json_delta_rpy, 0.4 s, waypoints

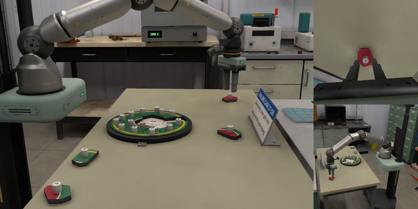R 701 204 51, 0 0 -100, -58 82 0, 32. Base. Camera 599 -1070 354, -14 95 -28, 99 14 -2

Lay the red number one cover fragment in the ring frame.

{"arm": {"position": {"x": 0.3, "y": 0.4, "z": -13.6}}, "base": {"forward": 0.0, "left": -0.1, "turn_left": 0.0}}
